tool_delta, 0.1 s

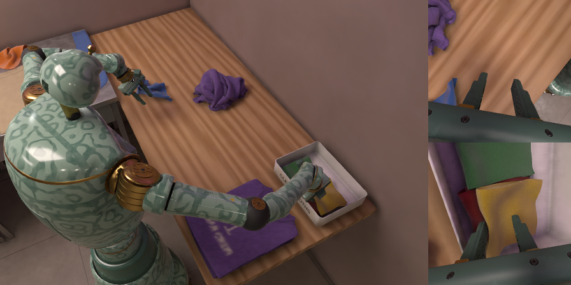R 348 1125 680, 33 92 21, 78 -39 49, 40. L -335 1032 1134, 51 85 -11, -56 23 -79, 40. Base. Camera 1984, -3 77 64, 100 3 0

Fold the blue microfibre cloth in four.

R501498491504500500500 L500500500 B500500500
